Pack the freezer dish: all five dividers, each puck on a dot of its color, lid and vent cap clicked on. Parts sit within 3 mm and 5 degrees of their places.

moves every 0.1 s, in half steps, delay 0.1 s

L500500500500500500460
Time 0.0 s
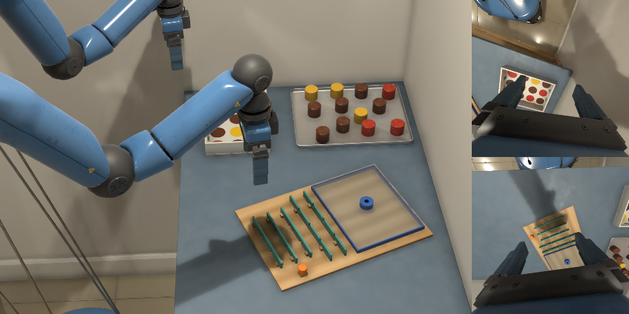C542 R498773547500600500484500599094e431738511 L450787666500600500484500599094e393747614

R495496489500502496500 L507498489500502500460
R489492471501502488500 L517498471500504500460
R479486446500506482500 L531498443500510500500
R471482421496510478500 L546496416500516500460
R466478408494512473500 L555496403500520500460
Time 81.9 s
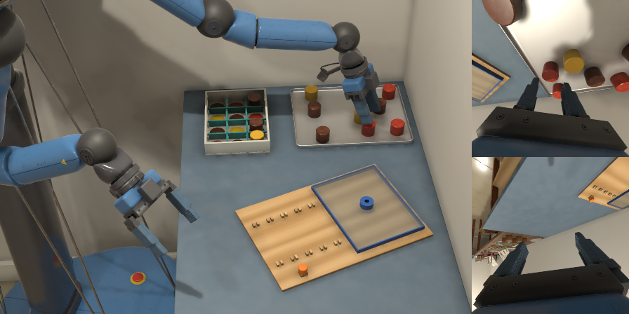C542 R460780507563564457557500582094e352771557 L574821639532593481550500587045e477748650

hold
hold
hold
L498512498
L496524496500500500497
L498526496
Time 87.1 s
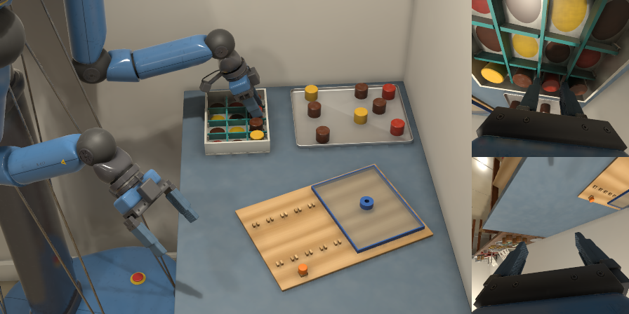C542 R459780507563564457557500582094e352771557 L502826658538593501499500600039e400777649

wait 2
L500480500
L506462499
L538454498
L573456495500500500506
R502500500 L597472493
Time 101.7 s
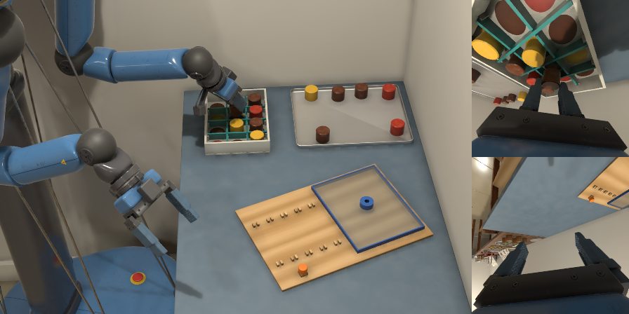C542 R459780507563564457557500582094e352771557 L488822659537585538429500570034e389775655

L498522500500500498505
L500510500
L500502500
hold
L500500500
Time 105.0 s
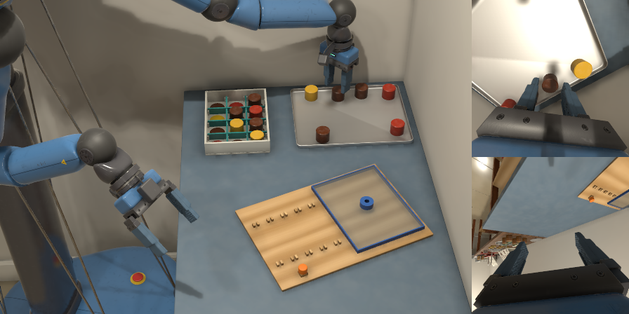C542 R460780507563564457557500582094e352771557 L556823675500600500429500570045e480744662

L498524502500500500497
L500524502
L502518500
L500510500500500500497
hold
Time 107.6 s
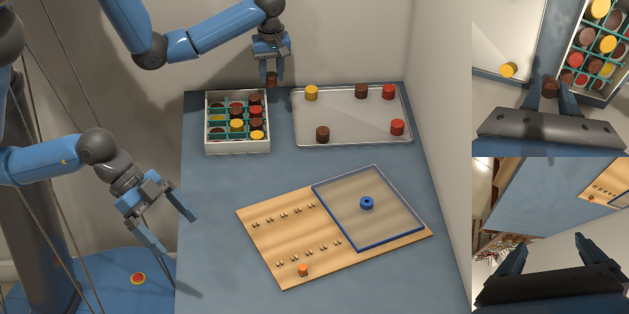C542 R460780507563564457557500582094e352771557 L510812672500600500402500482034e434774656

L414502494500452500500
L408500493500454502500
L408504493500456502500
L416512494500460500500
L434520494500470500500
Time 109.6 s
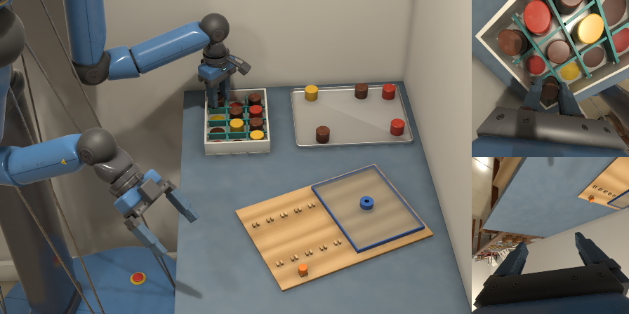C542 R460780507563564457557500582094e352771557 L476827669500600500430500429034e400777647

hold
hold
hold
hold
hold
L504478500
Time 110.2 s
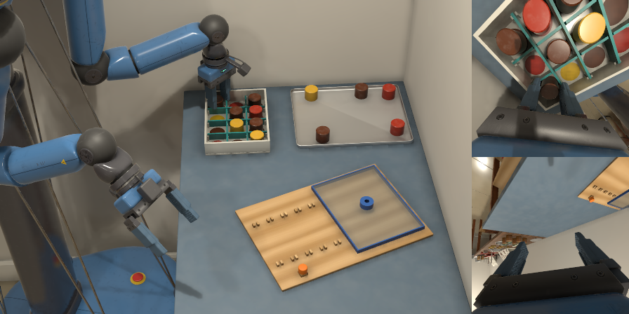C542 R460780507563564457557500582094e352771557 L476828669500600500430500429039e400777647

L512456501500504500500
L542452506500518500500
L575462511500534500506
L593478515500544500500
L597494515500546500500
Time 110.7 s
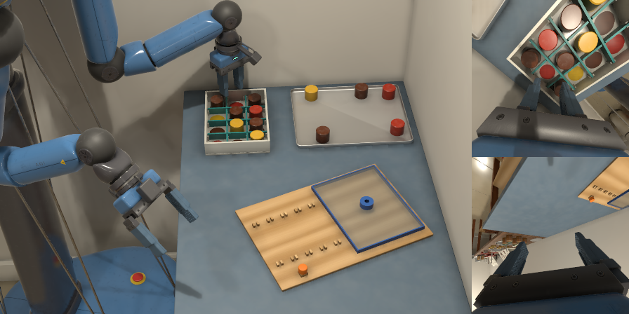C542 R459780507563564457557500582094e352771557 L487818671500600501418500442039e410778650

L595498515500548500500
L591498513500548500500
L589498512498548498500
L589498512498550498500
L593500515500548498500
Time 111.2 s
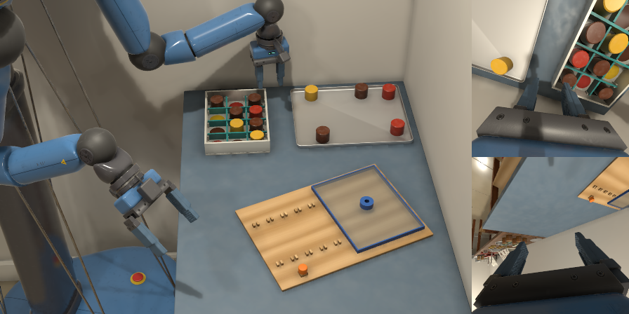C542 R459780507563564457557500582094e352771557 L513818675500600500401500485045e435774656

L597500515500546500500
L593506515500540500500
L583514512500534498500
L556520507500522498500
L526520504500510498500
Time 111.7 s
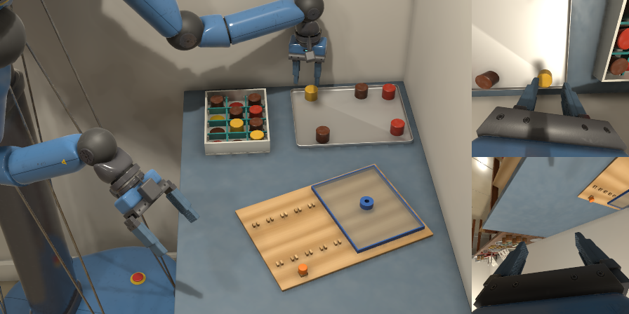C542 R460780507563564457557500582094e352771557 L538820678500600500403500523045e458763661

L506514503
hold
hold
L500500500
hold
hold
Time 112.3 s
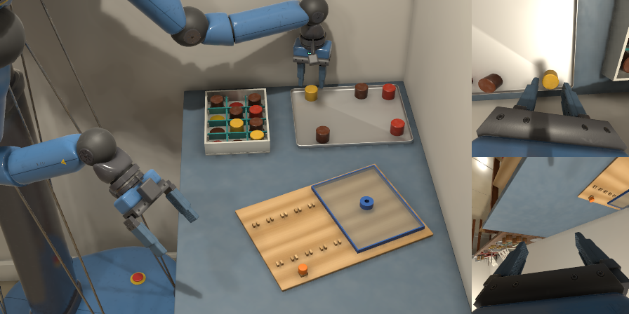C542 R459780507563564457557500582094e352771557 L539823678500600500403500525045e461761661

hold
L498510498
L498522498500502500497
L500526500
L500520500
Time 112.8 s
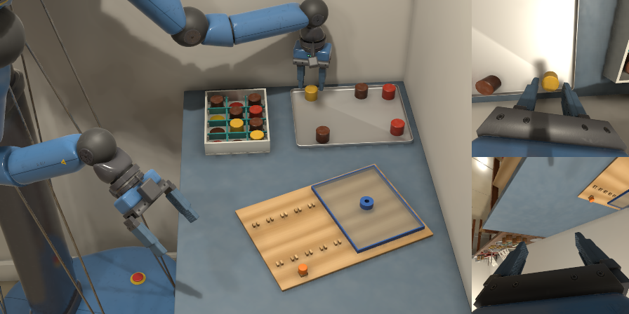C542 R459780507563564457557500582094e352771557 L539825678500600500403500526045e461761661

L500512500500500500497
hold
L500498500500500500497
hold
L500500500500500500497
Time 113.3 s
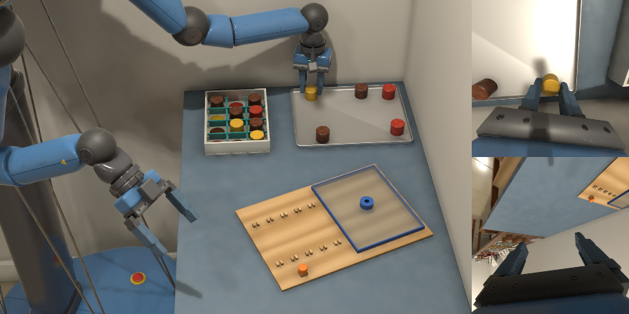C542 R460780507563564457557500582094e352771557 L539828678500600500403500526036e462761661

L500500500
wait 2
L500480500
L498458500
L486434495500508500500
L471424489500520500500
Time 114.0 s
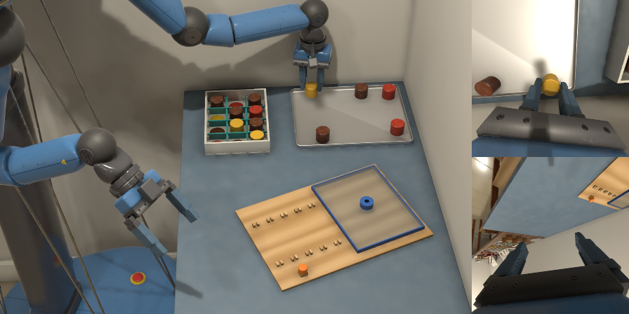C542 R460780507563564457557500582094e352771557 L539823678500600500403500526035e461761661

L445444483500532500500
L424474477500542500500
L416492474500546500500
L418498474500548502500
L422502475500550502500
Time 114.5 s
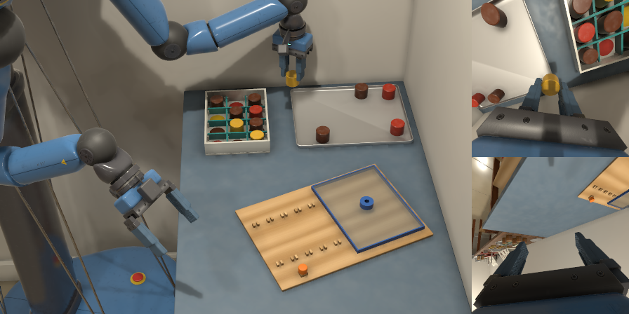C542 R460780507563564457557500582094e352771557 L524811673501600500416501554035e447770658

L424502475500550500500
L424502475500550502500
L424502475500550502500
L424500475500548500500
L422500475500546500500
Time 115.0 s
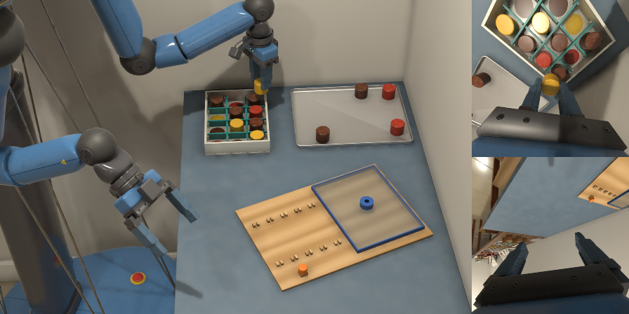C542 R460780507563564457557500582094e352771557 L503812667500600500450500587035e427776653

L418502474500546502500
L416504474500544502500
L420510474500538500500
L432516478500532500500
L457522486500522502500
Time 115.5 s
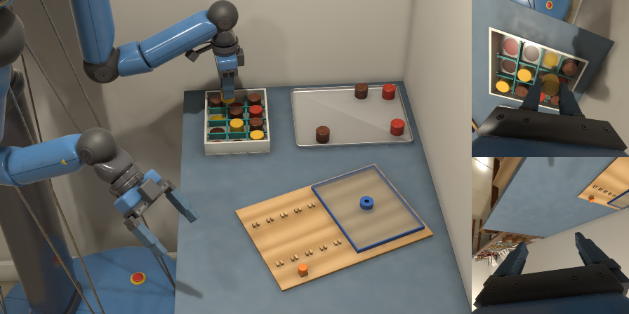C542 R460780507563564457557500582094e352771557 L480813660500600500490500599035e404778650

L480522494500510502500
L494514499
L500506500
hold
hold
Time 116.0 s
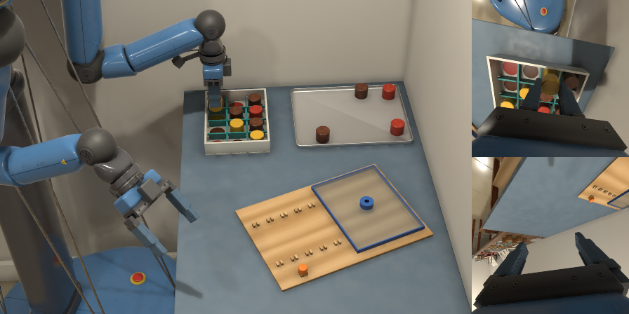C542 R460780507563564457557500582094e352771557 L474817658500600500500500600035e397777649

hold
L502510500
L504522500
L502536500
L500544500
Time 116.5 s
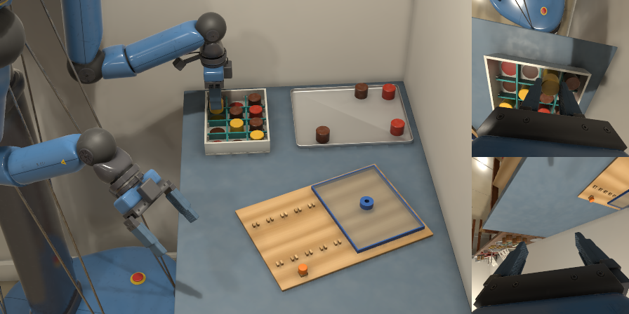C542 R459780507563564457557500582094e352771557 L475820658500600500500500600035e397777649

L500534500
L500520500500500500504
L498510500
hold
L500500500
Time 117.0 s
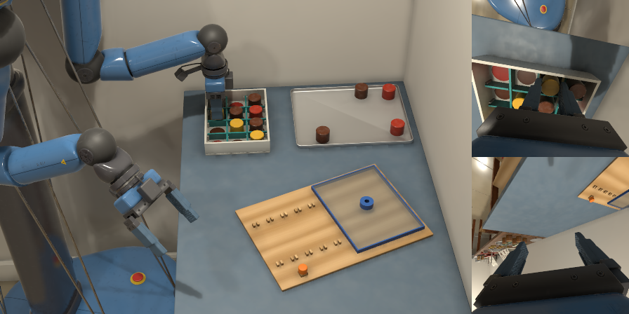C542 R459780507563564457557500582094e352771557 L475827658499600500500500600035e396777649

hold
hold
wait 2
L502478500
L510458497500500498500
L545450492501500492500
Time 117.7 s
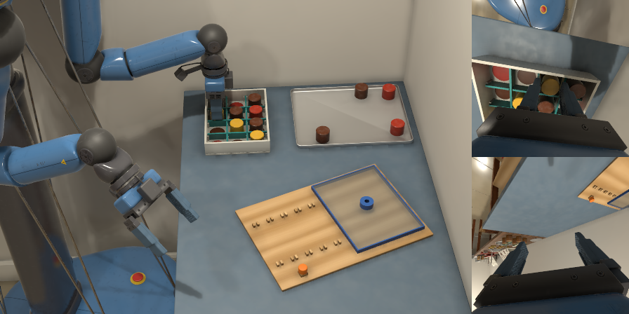C542 R459780507563564457557500582094e352771557 L475826658500600500500500600039e396777649

L584452488499500488506
L608464484500500484500
L618480481500500482500
L620488481500500480500
L620486481500500478500
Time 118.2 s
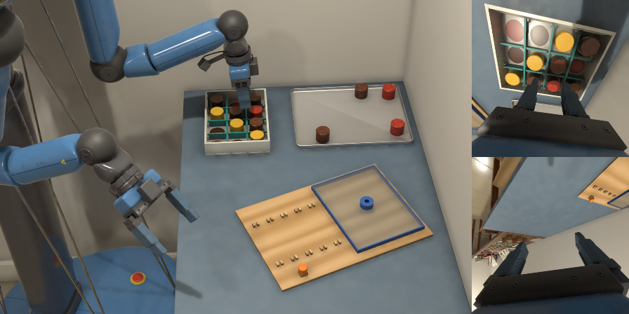C542 R460780507563564457557500582094e352771557 L497815654512599500500500600045e413778650

L618486481500500478500
L618486481500500476500
L618486481500498474500
L620486481500498474500
L620486481500500474500
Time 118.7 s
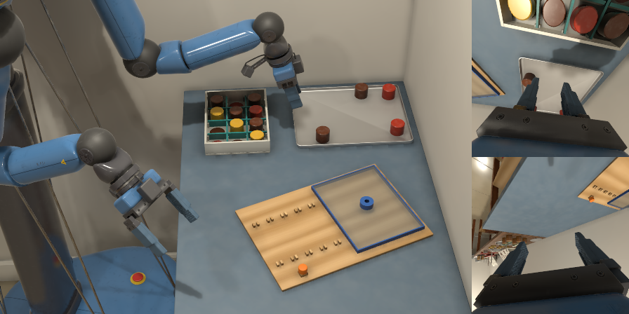C542 R459780507563564457557500582094e352771557 L530812649532595500500500600045e434774650

L618486483500500474500
L618484483500500476500
L618484483500500478500
L620486481500500478500
L616486483500500478500
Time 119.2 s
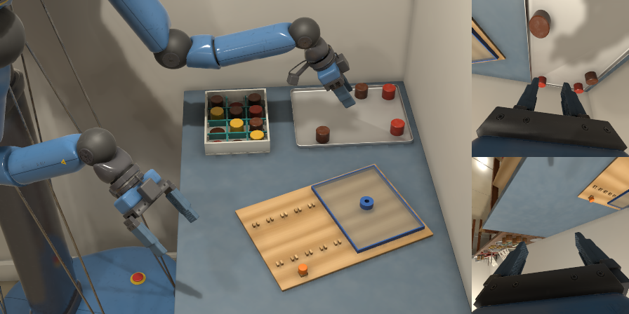C542 R459780507563564457557500582094e352771557 L563808643552586501499500600045e454766648

L608486484500500482500
L596488485499500486500
L569490490501500490500
L541494494501500494500
L518498498
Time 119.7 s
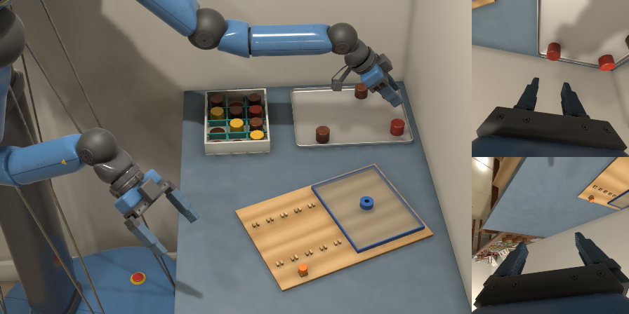C542 R460780507563564457557500582094e352771557 L590804639563577501499500600045e474751645

hold
hold
hold
hold
hold
R500504500 L500504500
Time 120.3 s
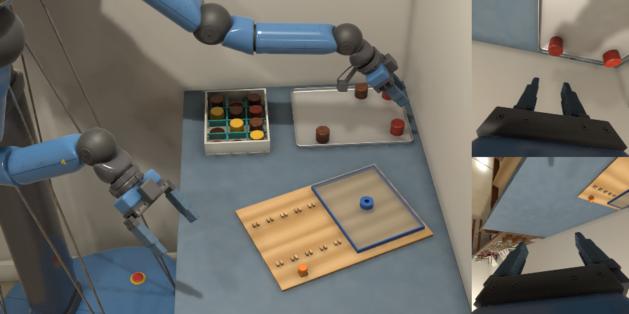C542 R460780507563564457557500582094e352771557 L593804638564577500499500600045e476749645

R500518500e500518500 L498518500e500520500
R500532500e500536500 L498532500e498538500
R500540500e500544500 L500542500e498544500
R500534500e502540500 L502534500e500540500
R500524500e502528500 L500524500e500530500
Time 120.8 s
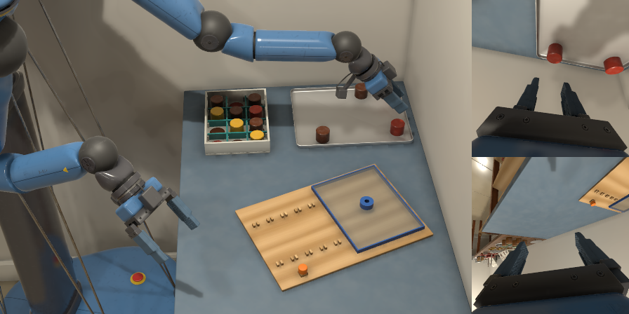C542 R460787507563564457557500582094e352777557 L593811638564577500499500600045e476755645

hold
hold
hold
hold
hold
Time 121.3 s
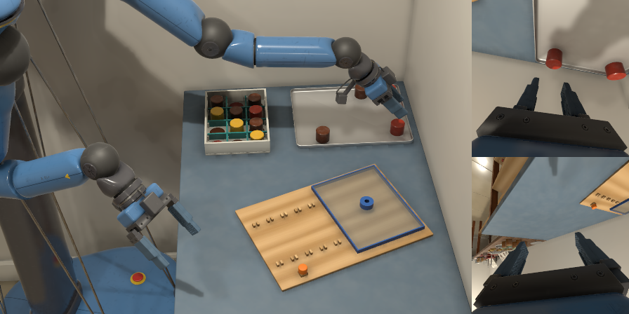C542 R460790507563564457557500582094e352781557 L593814638564577500499500600045e476759645

L502516500
L502528502
L500530502
L500524500
L500514500
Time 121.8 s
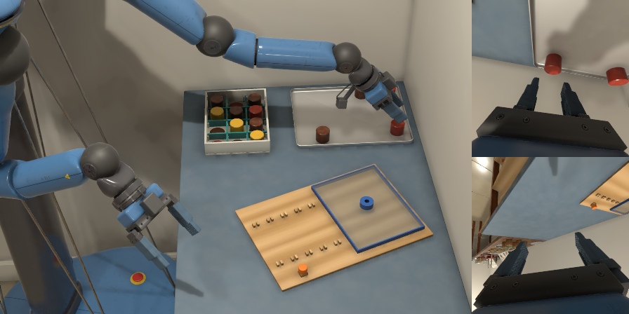C542 R460790507563564457557500582094e352781557 L593819639564577500499500600045e477757645

hold
hold
hold
hold
L500512500
L502524500500500500497
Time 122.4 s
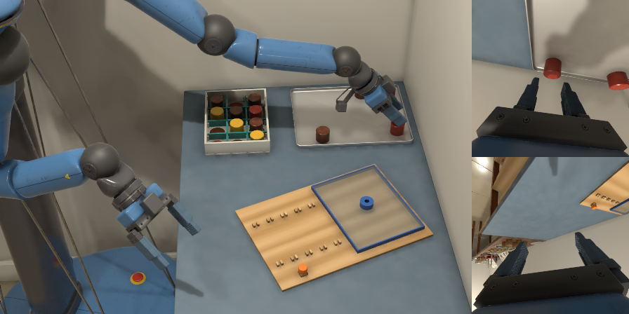C542 R460790507563564457557500582094e352781557 L593820639564577500499500600045e478757645

L502526500
L500522500
L498512500500500500496
L498504500
L500500500500500500497
